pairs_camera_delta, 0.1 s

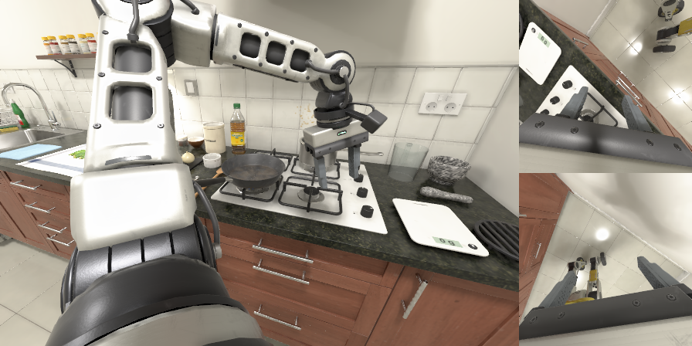R 450 219 -124, 0 89 46, 45 41 -79, 110. L 171 9 429, 24 86 45, -95 30 -8, 62. Camera 423, 0 -89 -46

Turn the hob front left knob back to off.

R: position x=+0 y=+0 z=+0 | L: position x=+34 y=-1 z=+39 rotation rx=-4.5 ry=-12.9 rz=-11.1
